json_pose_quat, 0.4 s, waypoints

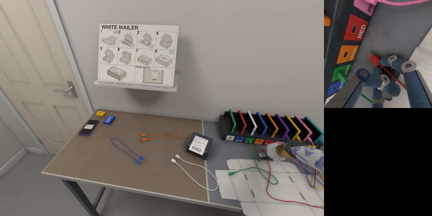R 636 -335 17, 57 -4 -82, -82 6 -57, 23, tips 0 29 102, 13 7 146, -13 6 146. Base. Camera 26 166 721, 79 13 -60, 17 -99 0
{"arm": {"position": [0.636, -0.335, 0.017], "rotation": [0.201, -0.649, 0.701, -0.219], "gripper": 0.023, "thumb": [0.000, 0.029, 0.102], "index": [0.013, 0.007, 0.146], "middle": [-0.013, 0.006, 0.146]}, "base": [0.000, 0.000, 0.000]}

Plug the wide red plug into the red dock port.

{"arm": {"position": [0.636, -0.335, 0.015], "rotation": [0.202, -0.649, 0.700, -0.218], "gripper": 0.009, "index": [0.003, 0.003, 0.141], "middle": [-0.002, 0.003, 0.141]}}
